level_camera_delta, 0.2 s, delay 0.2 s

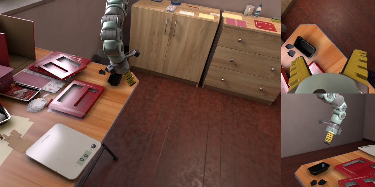R -29 528 776, 24 91 33, 60 12 -79, 87. Camera 1403, 5 63 78, 100 -9 0

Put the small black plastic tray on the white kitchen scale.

R480515548496464496500
